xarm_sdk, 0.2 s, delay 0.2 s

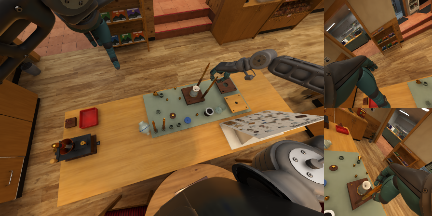R 391 -514 271, -1 0 -100, 93 38 -1, 20, tips 15 29 124, 24 64 125, 6 65 125, -10 41 65. L 531 -39 563, 0 0 -100, -100 0 0, 96, tips 15 12 123, 21 -106 124, 4 -106 125, -13 -107 122. Head -31 67. Camera 210 -30 797, 33 -20 -92, -52 -86 0
right.set_servo_cartesian([391.2, -514.5, 270.6, -179.6, -0.4, 112.0])
right.set_gripper_position(181)
right.move_thumb(15.2, 29.1, 124.0)
right.move_index(23.9, 64.4, 125.2)
right.move_middle(6.5, 64.6, 124.8)
right.move_ring(-9.8, 40.7, 65.5)
left.set_servo_cartesian([531.2, -38.7, 563.5, 180.0, 0.0, -89.9])
left.set_gripper_position(850)
left.move_thumb(15.1, 12.0, 123.1)
left.move_index(21.1, -105.7, 124.2)
left.move_middle(4.0, -106.2, 125.3)
left.move_ring(-12.5, -106.9, 121.6)
head.move(-31.0, 67.1)

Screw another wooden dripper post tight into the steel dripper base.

right.set_servo_cartesian([392.9, -514.3, 271.2, -179.6, -0.5, 154.1])
right.set_gripper_position(178)
right.move_thumb(14.5, 28.3, 123.8)
right.move_index(23.9, 64.3, 125.2)
right.move_middle(6.5, 64.7, 124.8)
right.move_ring(-9.9, 41.0, 65.2)
left.set_servo_cartesian([531.2, -38.7, 563.7, 180.0, 0.0, -90.0])
